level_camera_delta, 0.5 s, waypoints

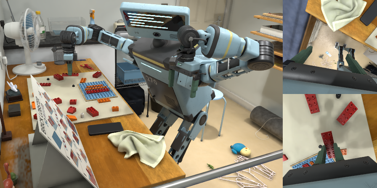R -393 565 1473, 0 100 0, -14 0 99, 25. L 177 417 957, 0 100 0, -61 0 79, 110. Base. Camera 645, 2 42 91, 100 -5 0

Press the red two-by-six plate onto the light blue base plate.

R606493499501475499475 B500500500
